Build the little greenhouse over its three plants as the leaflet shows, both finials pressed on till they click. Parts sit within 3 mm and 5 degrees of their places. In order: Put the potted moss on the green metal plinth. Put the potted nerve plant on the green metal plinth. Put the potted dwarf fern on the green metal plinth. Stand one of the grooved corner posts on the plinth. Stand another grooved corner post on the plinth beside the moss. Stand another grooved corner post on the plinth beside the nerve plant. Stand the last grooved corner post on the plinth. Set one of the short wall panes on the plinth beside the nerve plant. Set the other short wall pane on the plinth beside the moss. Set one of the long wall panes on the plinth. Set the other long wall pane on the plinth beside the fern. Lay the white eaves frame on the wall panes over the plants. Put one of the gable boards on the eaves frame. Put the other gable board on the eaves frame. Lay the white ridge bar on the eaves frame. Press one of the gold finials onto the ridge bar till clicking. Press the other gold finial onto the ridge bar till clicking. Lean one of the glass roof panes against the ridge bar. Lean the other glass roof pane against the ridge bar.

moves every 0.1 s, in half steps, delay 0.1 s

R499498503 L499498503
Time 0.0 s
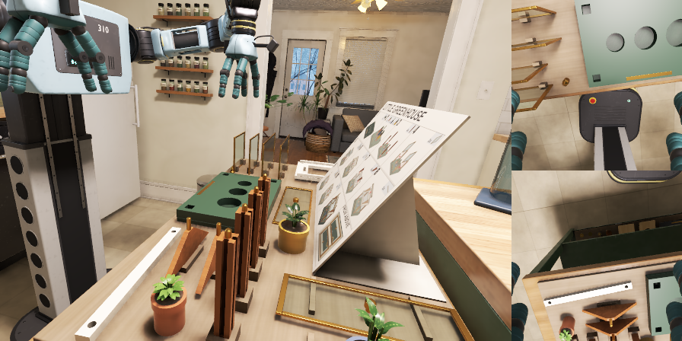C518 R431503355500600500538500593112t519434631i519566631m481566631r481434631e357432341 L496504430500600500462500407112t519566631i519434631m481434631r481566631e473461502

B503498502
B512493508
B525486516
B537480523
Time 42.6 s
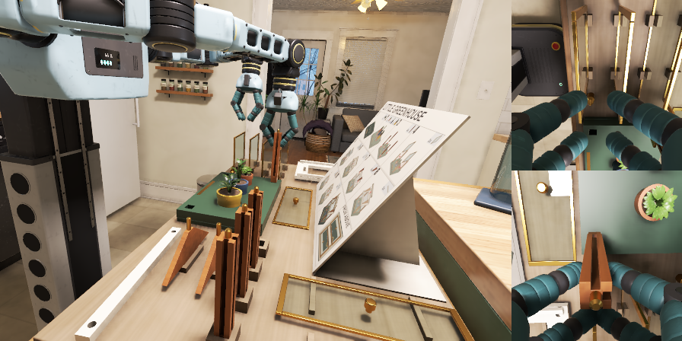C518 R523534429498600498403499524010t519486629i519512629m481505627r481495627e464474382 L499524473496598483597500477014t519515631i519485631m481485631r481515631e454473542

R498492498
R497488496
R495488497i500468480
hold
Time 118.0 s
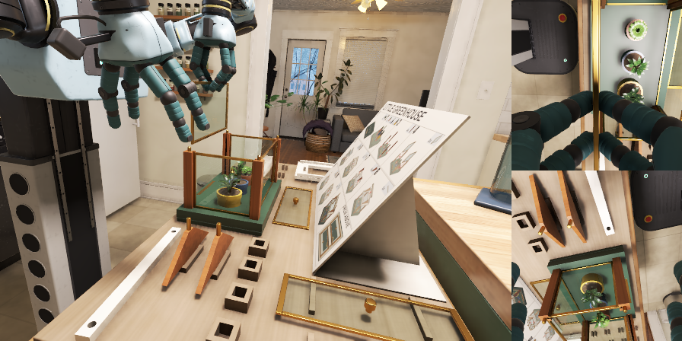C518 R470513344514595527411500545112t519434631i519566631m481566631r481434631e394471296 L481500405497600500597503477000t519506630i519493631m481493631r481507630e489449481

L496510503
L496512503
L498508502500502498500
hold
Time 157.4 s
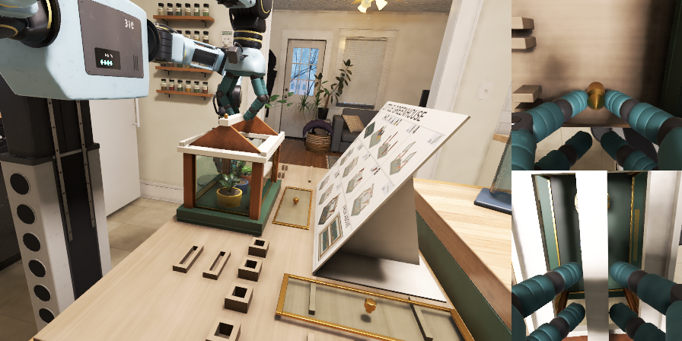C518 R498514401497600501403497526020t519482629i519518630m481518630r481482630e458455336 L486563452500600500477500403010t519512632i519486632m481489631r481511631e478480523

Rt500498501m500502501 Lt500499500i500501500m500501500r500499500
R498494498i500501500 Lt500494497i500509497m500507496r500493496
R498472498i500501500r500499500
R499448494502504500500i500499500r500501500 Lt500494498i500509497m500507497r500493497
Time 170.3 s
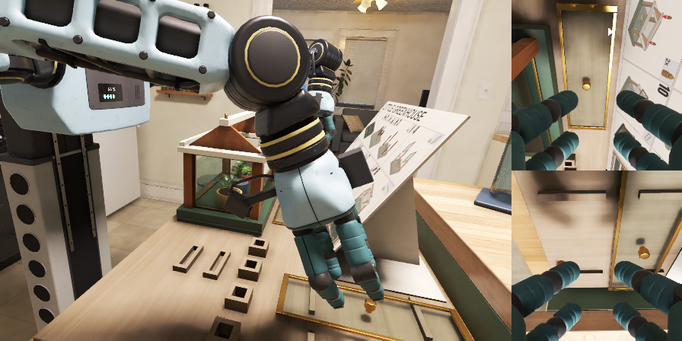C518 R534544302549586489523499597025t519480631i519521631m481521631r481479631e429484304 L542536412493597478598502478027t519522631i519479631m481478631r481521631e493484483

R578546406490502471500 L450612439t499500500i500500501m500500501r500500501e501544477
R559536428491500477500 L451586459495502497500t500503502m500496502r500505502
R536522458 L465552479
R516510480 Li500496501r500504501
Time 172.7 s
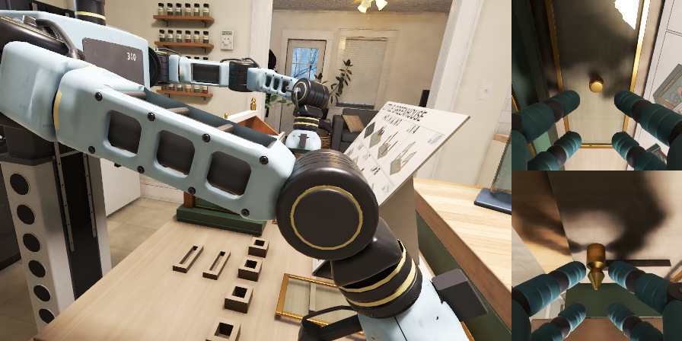C518 R553560285563577485524500597013t519486631i519515631m481515631r481484630e447500317 L534555401494597475597500476025t519521631i519479631m481480631r481520631e494492478

Rt500505500i500495500m500495500r500504500
Rt500499500i500501500m500495500
Ri500501500m500495500r500504501
R497498505m500495500
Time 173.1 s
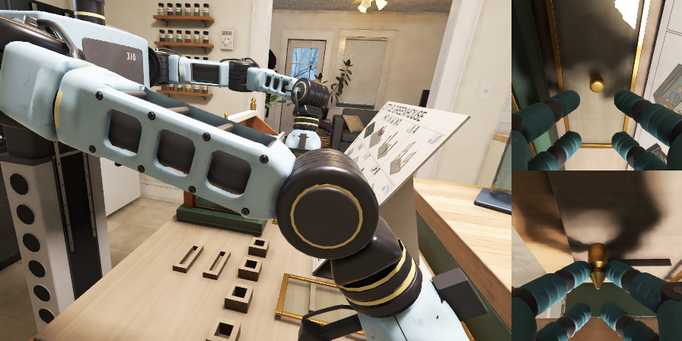C518 R553560285562577485524500597010t519487632i519514632m481509631r481488631e447500318 L534555401494597475597500476025t519521631i519479631m481480631r481520631e494492478

Rm500496500r500504501
Rr500505500
Rt500501499i500497499r500502499
Rt500510496i500484494m500486493r500514493
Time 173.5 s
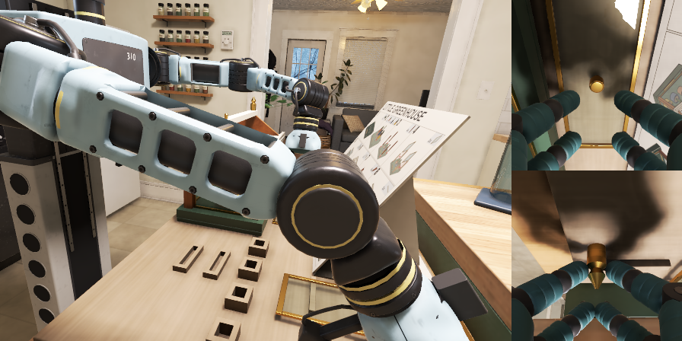C518 R553560286562577485524500597012t519486631i519514631m481506631r481492632e447500317 L534555401494597475597500476025t519521631i519479631m481480631r481520631e494492478

Rt500515493i500477488m500478487r500522487
Rt500511495i500482492m500483490r500517491
R495494505t500511496
R492478510500496498500
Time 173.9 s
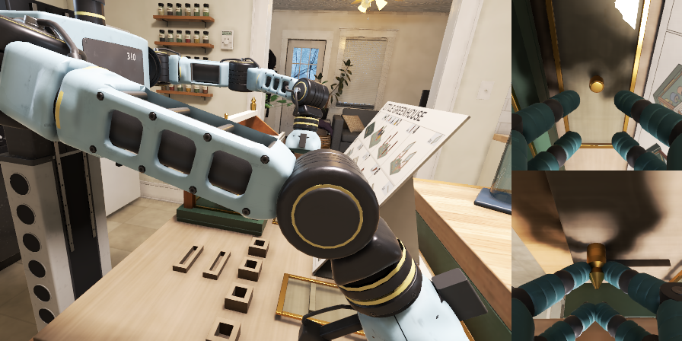C518 R553560286562577485524500597006t519489630i519511630m481504630r481493631e447500317 L534555401494597475597500476025t519521631i519479631m481480631r481520631e494492478

R484460522500490498500
R465444546500478500500
R447436577500464500500t500512495i500481491m500482490r500518490
R429430601502452500500t500514493i500477488m500479487r500522487
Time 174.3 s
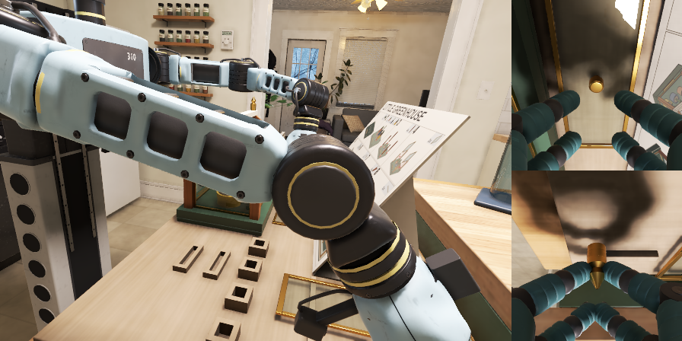C518 R551554290564576489517500598006t519489630i519512631m481504630r481493631e440494310 L534555401494597475597500476025t519521631i519479631m481480631r481520631e494492478

R422422614502446500500t500516491i500474485m500475483r500525484
R421414619502440502500t500519490i500471482m500472480r500528481
R425408620502438502500t500520489i500468479m500469477r500531478
R428404617502434502500t500522488i500465476m500467474r500534475
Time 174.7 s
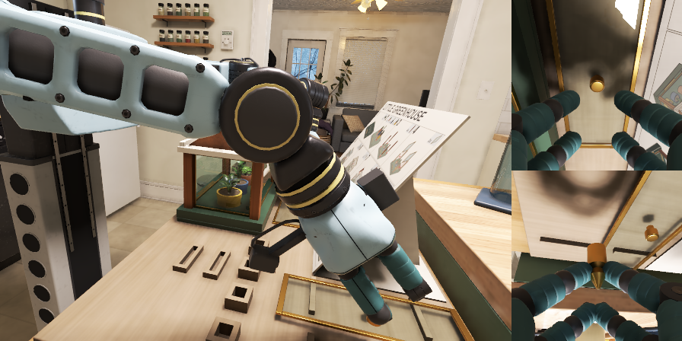C518 R540544305565576504493500600005t519490630i519511631m481503630r481494630e429490303 L534555401494597475597500476025t519521631i519479631m481480631r481520631e494492478

R432398614502432502500
R432396612502432502500
R432396612502430502500r500533475
R428402617502430502500
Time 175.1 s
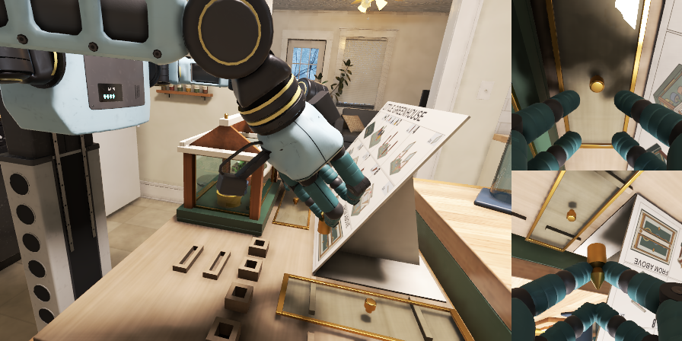C518 R528526326558576530455500589004t519490630i519511630m481503630r481494630e420486300 L534555401494597475597500476025t519521631i519479631m481480631r481520631e494492477

R425410620502430502500
R420420625500434502500e507480505
R416430628500436502500e509478506
R413438631500438502500e512476508
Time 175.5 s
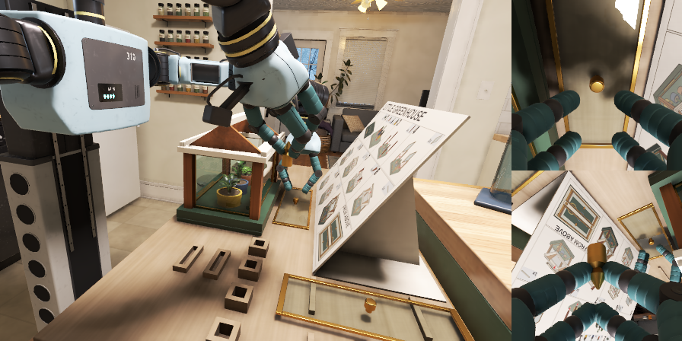C518 R516512345543576548426499567004t519490630i519511630m481503630r481494630e419483300 L534555401494597475597500476025t519521631i519479631m481480631r481520631e494492477

R411446631502440502500
R411454629502442502500
R413460622500446502500
R426472605500454502500
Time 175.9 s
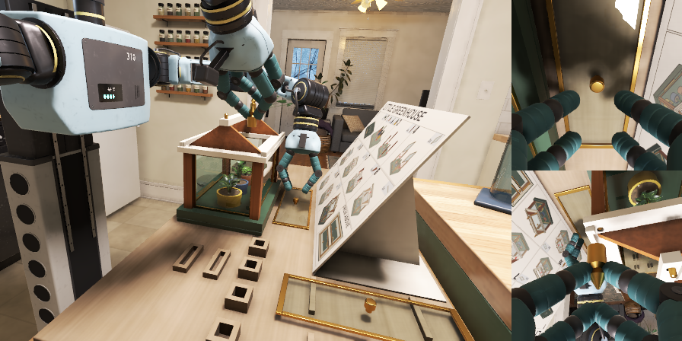C518 R502504366525577559409499540004t519490630i519511630m481503630r481494630e422480301 L534555401494597475597500476025t519521631i519479631m481480631r481520631e494493477

R441482582500464502500
R464490551
R479494527502488502500
Rt500519490i500468479m500470478r500531479
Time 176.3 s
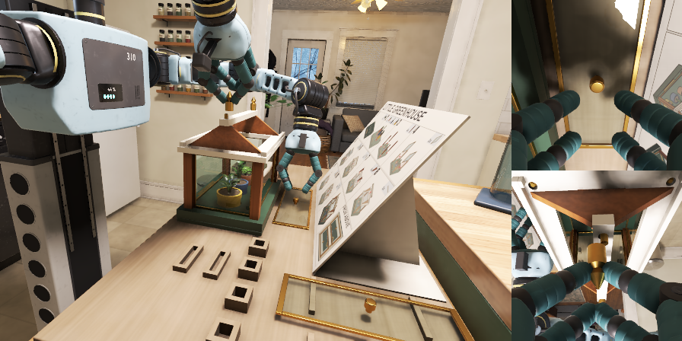C518 R493501378514577562403498523004t519490630i519511630m481503630r481494630e424479303 L534555401494597475597500476025t519521631i519479631m481480631r481520631e494493477

Rt500514494i500475486m500477485r500523486
Rt500509497i500483492m500484491r500516492
hold
R498500502
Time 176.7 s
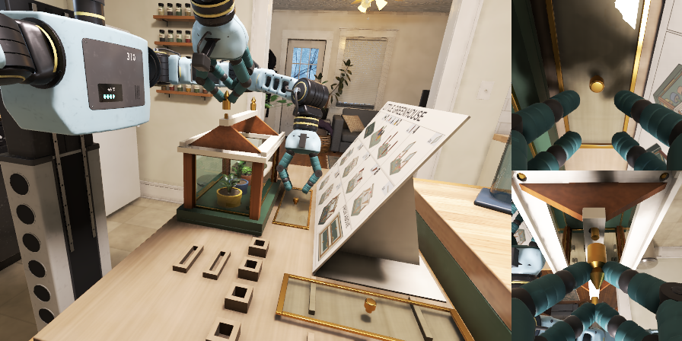C518 R493501379512576563402498522006t519489630i519511630m481504630r481493631e425479303 L534555401494597475597500476025t519521631i519479631m481480631r481520631e494493477

R500502500
R500506498
R500514498
R498518500
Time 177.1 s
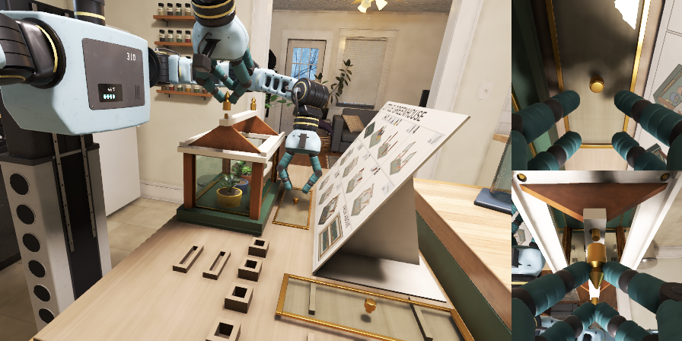C518 R493502378512576563402498522006t519489630i519511630m481504630r481493631e425479303 L534555401494597475597500476025t519521631i519479631m481480631r481520631e494493477

R498518502
R498514502
hold
hold
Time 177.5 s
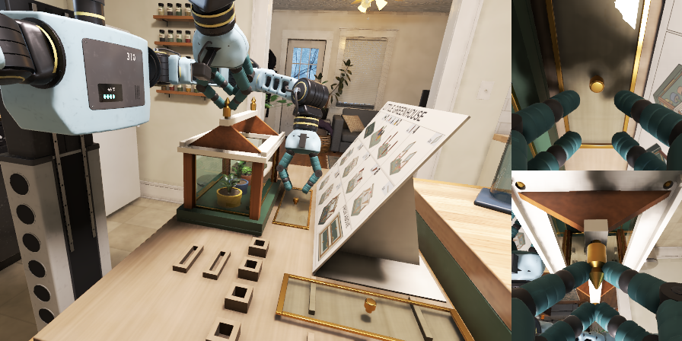C518 R493504378512576563402498522006t519489630i519511630m481504630r481493631e424480302 L534555401494597475597500476025t519521631i519479631m481480631r481520631e494493477

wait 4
R498500500
hold
hold
R498506502
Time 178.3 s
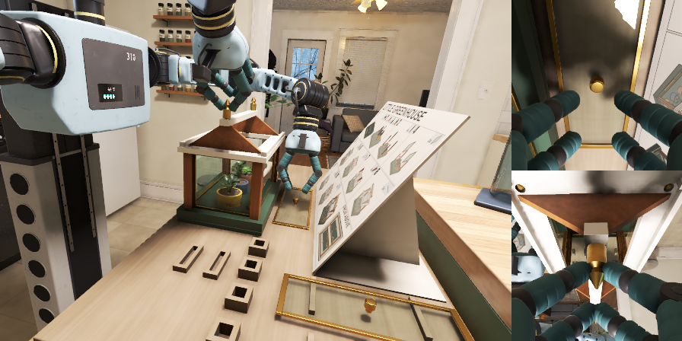C518 R493505378512576563402498522006t519489630i519511630m481504630r481493631e424481302 L534555401494597475597500476025t519521631i519479631m481480631r481520631e494493477

R499510504
R499512504t500511495i500481491m500482490r500518490
R499514504t500514493i500478488m500479487r500522487 L498500502
R499516504t500516492i500474485m500475484r500525484
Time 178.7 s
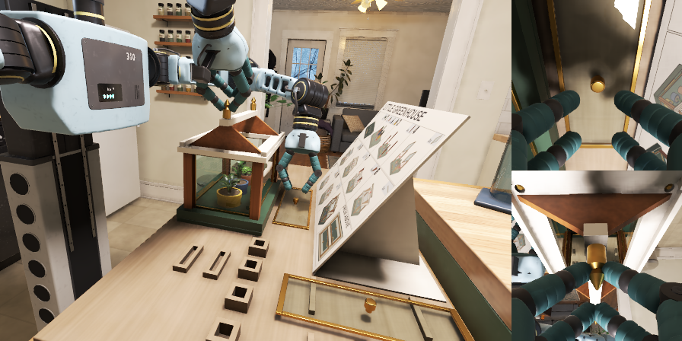C518 R493505378513576563402498522005t518490630i519511630m481504630r481493631e424481302 L534555401494597475597500476025t519521631i519479631m481480631r481520631e494493477

R499518506t500518491i500471483m500472481r500528481
Rt501520489i500468480m500469477r500531478
Rt501523487i500466477m500467474r500533475
R500510502
